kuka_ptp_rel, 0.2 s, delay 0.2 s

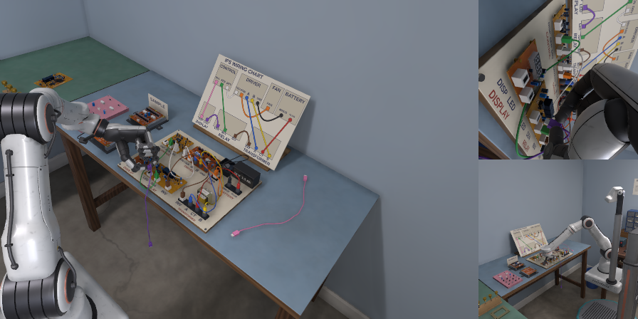R joints -51 30 99 -90 96 34, 532 226 883, -5 -81 -59, 100 -6 0, 0, tips 26 51 155, 26 80 157, 9 64 88, -15 61 79, -31 60 72. Torso joints 412. Base. Camera 10 -487 1719, 62 42 -66, 63 -77 11

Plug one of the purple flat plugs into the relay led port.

PTP_REL {A1 0.13, A2 0.23, A3 0.08, A4 0.53, A5 -1.06, A6 0.34}
